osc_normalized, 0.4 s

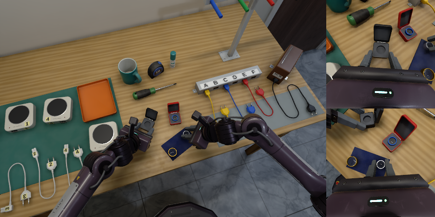R 500 -39 27, 33 46 -82, 81 -59 0, 25. L 548 120 18, 59 -39 -71, -56 -83 0, 48. Camera 257 99 815, 42 -7 -91, -16 -99 1

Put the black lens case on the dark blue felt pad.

[0.000, 0.006, 0.078, -0.011, 0.010, 0.008, 0.75, 0.001, -0.002, 0.003, 0.000, 0.000, 0.000, 0.36]
